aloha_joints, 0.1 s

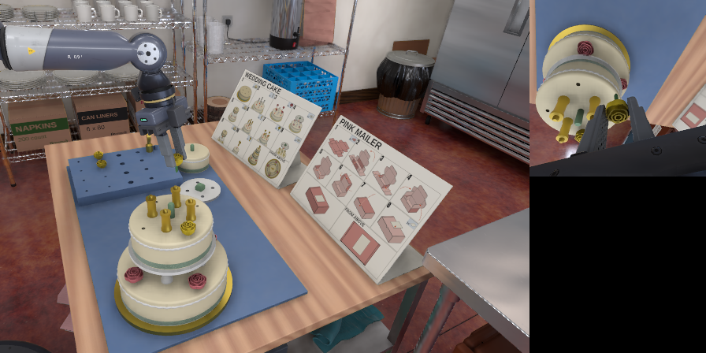R joints 9 34 57 -10 78 47, 620 -107 1067, 16 -21 -97, 82 58 1, 27. Torso joints 450. Base. Camera 410 -829 1502, 44 72 -53, 88 -47 9
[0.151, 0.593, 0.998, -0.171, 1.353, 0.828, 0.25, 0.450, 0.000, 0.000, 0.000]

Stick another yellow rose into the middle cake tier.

[0.219, 0.665, 0.876, -0.185, 1.406, 0.866, 0.00, 0.450, 0.000, 0.000, 0.000]
